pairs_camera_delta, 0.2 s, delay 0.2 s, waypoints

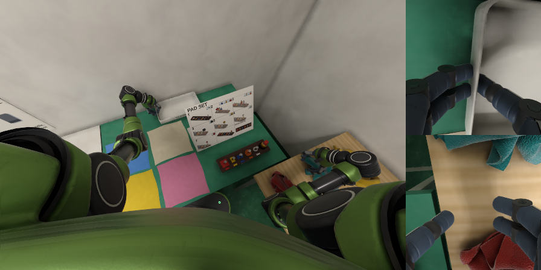R 559 155 723, 1 47 88, 42 80 -43, 40, tips 0 -29 146, 12 28 147, -12 28 146. L -333 -165 972, 13 42 90, 91 -41 6, 0, tips 0 7 145, 12 -7 146, -12 -7 146. Base. Head 8 62. Camera 1615, 0 -47 -88

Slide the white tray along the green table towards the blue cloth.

R: position x=+1 y=+0 z=+0 rotation rx=-0.1 ry=-0.4 rz=-0.1 grip=+1 thumb thumb_x=+0 thumb_y=+0 thumb_z=+0 index index_x=+0 index_y=+1 index_z=+0 middle middle_x=+0 middle_y=+1 middle_z=+0 | L: position x=-43 y=+17 z=-9 rotation rx=+0.1 ry=-0.2 rz=-1.0 thumb thumb_x=+0 thumb_y=-23 thumb_z=-13 index index_x=+0 index_y=+16 index_z=-8 middle middle_x=+0 middle_y=+18 middle_z=-9 | base forward=+1 left=+0 turn_left=+0.0 | head pan=-0.2 tilt=-0.4
